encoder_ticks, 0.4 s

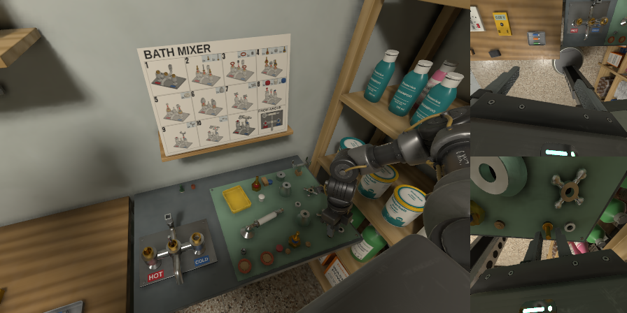R joints 75 67 -124 98 -54 -8 -73, 307 -526 38, -20 -4 -98, 20 -98 0, 26. L joints 152 36 -123 123 -71 45 147, 400 271 531, 0 0 -100, -39 -92 0, 110. Torso joints 928. Base. Head -27 43. Camera 123 -38 765, 65 -33 -69, -46 -89 0
2898,2814,642,3160,1429,1954,1223,26,3782,2463,652,3447,1237,2557,3715,110,928,0,0,2048,1738,2542

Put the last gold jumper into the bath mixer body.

2898,2814,642,3160,1429,1954,1223,0,3782,2463,652,3447,1237,2557,3715,110,928,0,0,2048,1739,2542
